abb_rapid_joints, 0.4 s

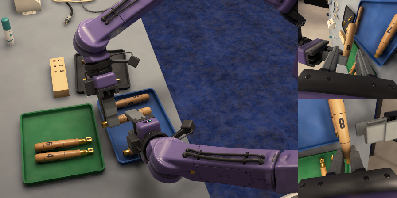R joints 124 13 9 61 38 -79 11, 635 -202 118, 1 50 -87, 0 87 50, 19. L joints 95 8 65 60 19 -46 8, 595 -158 131, 0 -94 -34, 0 34 -94, 42. Torso joints 686. Camera 901 636 976, -30 -68 -67, -91 41 -1
T_ROB_R: MoveAbsJ [124.4,13.2,9.4,61.4,38.3,-78.9,10.7], vmax, fine, tool0;
T_ROB_R: g_MoveTo 18.7;
T_ROB_L: MoveAbsJ [95.2,7.9,65.5,60.1,18.9,-46.0,7.8], vmax, fine, tool0;
T_ROB_L: g_MoveTo 41.5;
Set_torso [686.3];

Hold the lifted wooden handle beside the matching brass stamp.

T_ROB_R: g_MoveTo 0.0;
T_ROB_L: MoveAbsJ [92.7,1.7,65.6,53.4,19.2,-46.0,7.9], vmax, fine, tool0;
